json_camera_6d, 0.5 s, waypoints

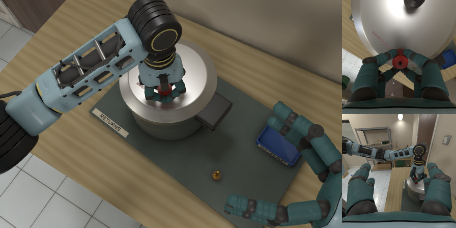R 110 56 375, -86 -42 30, 51 -78 36, 112, tips 19 -66 131, 19 66 131, -19 66 131, -19 -66 131. L -16 -50 672, 4 40 92, 98 -19 4, 11, tips 19 16 130, 19 -11 130, -19 -1 129, -19 5 130. Base. Camera 807, -5 -40 -92
{"right": {"position": [0.110, 0.056, 0.375], "rotation": [-0.084, -0.463, -0.883, 0.511, -0.780, 0.360], "gripper": 0.112, "thumb": [0.019, -0.066, 0.131], "index": [0.019, 0.066, 0.131], "middle": [-0.019, 0.066, 0.131], "ring": [-0.019, -0.066, 0.131]}, "left": {"position": [-0.016, -0.050, 0.672], "rotation": [-0.191, -0.896, 0.401, 0.981, -0.192, 0.038], "gripper": 0.011, "thumb": [0.019, 0.016, 0.130], "index": [0.019, -0.011, 0.130], "middle": [-0.019, -0.001, 0.129], "ring": [-0.019, 0.005, 0.130]}, "base": [0.000, 0.000, 0.000]}

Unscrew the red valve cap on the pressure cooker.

{"right": {"position": [0.110, 0.056, 0.375], "rotation": [-0.085, -0.462, -0.883, 0.511, -0.781, 0.359], "gripper": 0.112, "thumb": [0.019, -0.066, 0.131], "index": [0.019, 0.066, 0.131], "middle": [-0.019, 0.066, 0.131], "ring": [-0.019, -0.066, 0.131]}, "left": {"position": [-0.016, -0.050, 0.672], "rotation": [-0.191, -0.896, 0.401, 0.981, -0.193, 0.037], "gripper": 0.020, "thumb": [0.019, 0.021, 0.130], "index": [0.019, -0.016, 0.131], "middle": [-0.019, -0.005, 0.129], "ring": [-0.019, 0.011, 0.130]}, "base": [0.000, 0.000, 0.000]}
